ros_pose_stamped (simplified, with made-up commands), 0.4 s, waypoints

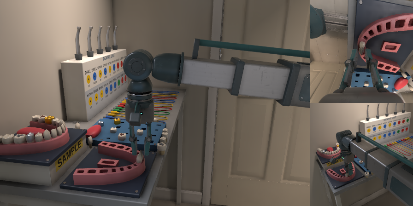R 701 72 919, 1 0 -100, 98 18 1, 19. Base. Camera 538 674 1241, 19 -94 -30, -98 -20 -1
pose: {position: {x: 0.7008, y: 0.0720, z: 0.9192}, orientation: {x: 0.640, y: 0.769, z: 0.003, w: 0.002}}
gripper: {position: 0.0195}
base: {forward: 0.0000, left: 0.0000, turn_left: 0.000}

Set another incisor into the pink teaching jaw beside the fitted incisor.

pose: {position: {x: 0.6969, y: 0.0712, z: 0.9352}, orientation: {x: 0.640, y: 0.769, z: 0.000, w: 0.000}}
base: {forward: -0.0006, left: 0.0000, turn_left: 0.000}
